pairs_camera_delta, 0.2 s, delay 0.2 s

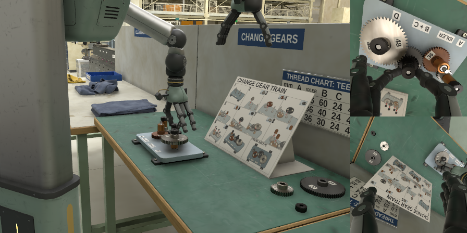R 212 -234 1043, -2 97 25, -91 -12 41, 126, tips 0 -75 145, 23 74 147, 0 74 147, -23 74 147. L -1 26 1288, -2 97 26, -64 -21 74, 23, tips 0 21 144, 23 -86 142, 0 -20 146, -23 -82 144. Base. Camera 450, 2 -97 -25

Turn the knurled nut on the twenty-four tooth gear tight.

R: position x=-1 y=-1 z=+0 | L: position x=-1 y=+0 z=-1 rotation rx=+0.5 ry=-39.3 rz=-10.3 grip=+3 thumb thumb_x=+0 thumb_y=+2 thumb_z=-1 index index_x=+0 index_y=+0 index_z=+0 middle middle_x=+0 middle_y=-3 middle_z=+0 ring ring_x=+0 ring_y=-2 ring_z=-1 | base forward=+0 left=+0 turn_left=+0.0
